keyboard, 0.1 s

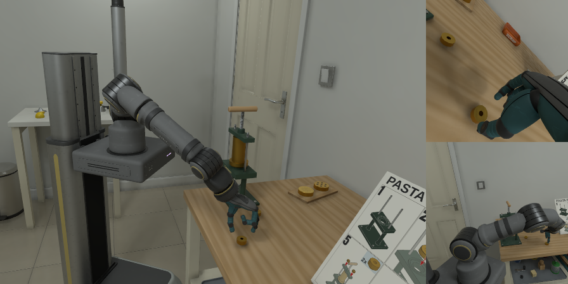R 102 455 695, 0 100 0, 100 0 6, 28, tips 13 11 104, 12 68 105, 5 36 61. Base. Camera 503, 1 30 95, 100 -5 0

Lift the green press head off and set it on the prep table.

-
